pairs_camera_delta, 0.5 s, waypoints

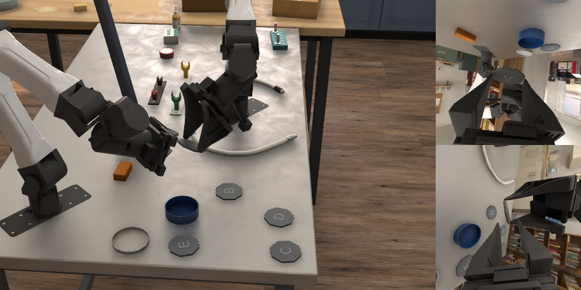R -101 -8 1265, 74 13 65, 38 -89 -25, 36. L -50 -8 1306, -71 70 -9, 52 43 -74, 62. Camera 838, -1 -84 -54

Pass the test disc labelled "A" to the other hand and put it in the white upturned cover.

R: position x=+20 y=+6 z=+25 rotation rx=+1.0 ry=-1.3 rz=+0.4 | L: position x=+0 y=+0 z=+0 grip=-4
